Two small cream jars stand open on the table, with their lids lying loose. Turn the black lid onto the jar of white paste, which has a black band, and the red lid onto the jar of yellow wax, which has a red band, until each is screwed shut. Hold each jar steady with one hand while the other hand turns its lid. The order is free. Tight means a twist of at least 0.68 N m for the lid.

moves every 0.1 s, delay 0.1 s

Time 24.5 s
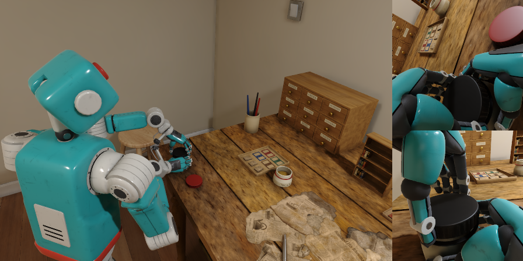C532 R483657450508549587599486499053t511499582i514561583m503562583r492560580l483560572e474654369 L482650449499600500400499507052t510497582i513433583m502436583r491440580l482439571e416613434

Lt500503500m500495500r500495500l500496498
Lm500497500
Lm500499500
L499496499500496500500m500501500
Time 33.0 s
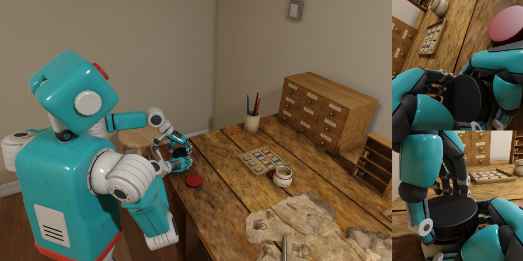C532 R483657449508548587599486499052t511500582i514561583m503562583r492560580l482560571e474654369 L483650450500600500400500508049t511495582i514435583m502436583r491440580l482440572e416612434

hold
hold
L499499499500500500500
Lt502454477
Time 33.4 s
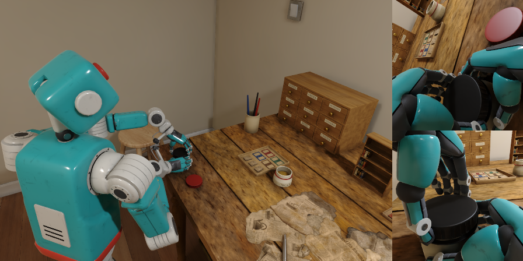C532 R483657449508548587599486499052t511500582i514561583m503562583r492560580l482560571e474654369 L483650450500600500401500510049t511495582i514435583m502436583r491440580l482440572e416612434

hold
hold
Lt499468491i499516501m501511499r501504500
Lt500494499i500503500m500502500r500501500
Lt500502500i500498500m500498500r500498500l500498499
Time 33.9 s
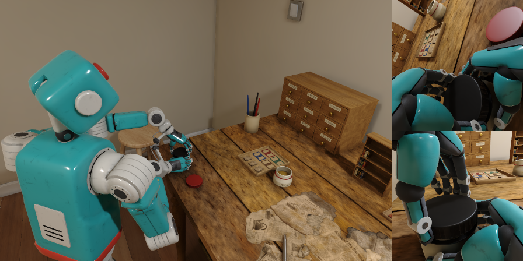C532 R483657449508548587599486499052t511500582i514561583m503562583r492560580l482560571e474654369 L483650450500600500400500510050t511495582i514435583m502436583r491440580l482440572e416612434

Lt500503500i500496500m500496500r500496500l500496499
Lt500507500m500495500r500492500l500494497
Lt499509499i501498499l500494497
Lm501500500l500496498
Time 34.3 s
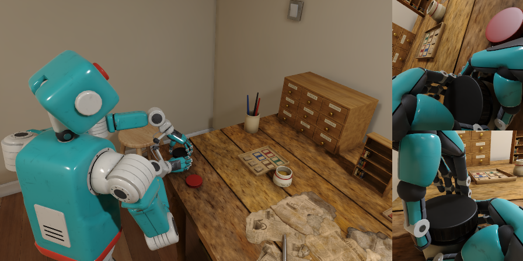C532 R483657449508548587599486499052t510500582i515561583m504562583r492560580l482560571e474654369 L483650450500600500401500510061t511502582i514431582m502432583r491434581l482436570e416612434

Rt501548482l491496501 Lt499503500
L498498498500498500500
L499493498500494500500
L499490498500484500500t500499500i500498499r501500500
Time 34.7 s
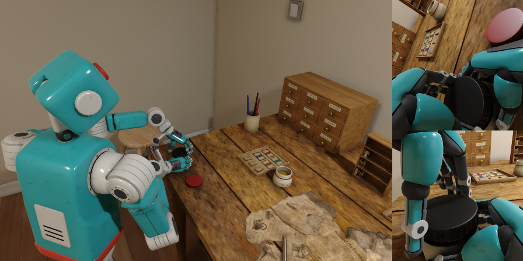C532 R483657450508548587599486499052t510500582i515561583m504562583r493560580l482560571e474654369 L483649449500600500400500508064t510507582i514431582m503432583r491432580l482433569e416612434

L499492498500467501500i500498499
L500495498500454501500i500499500
L501497498501449500500i500501500
Rt503548482l493496501 L502499498501447499500
